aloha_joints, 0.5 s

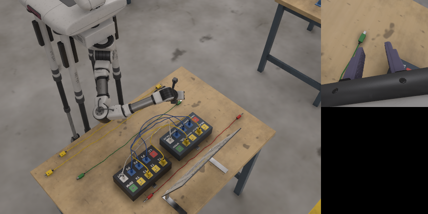R joints 47 69 -75 111 -75 80 -70, 666 190 163, -17 65 -74, 79 54 29, 38. Torso joints 672. Base. Camera 1511 -815 1649, -45 45 -77, 70 71 1
[0.825, 1.207, -1.317, 1.933, -1.318, 1.391, -1.218, 0.34, 0.672, 0.000, 0.000, 0.000]

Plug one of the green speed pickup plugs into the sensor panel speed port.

[0.943, 0.976, -1.488, 1.928, -1.303, 1.299, -1.040, 0.34, 0.673, 0.000, 0.000, 0.000]
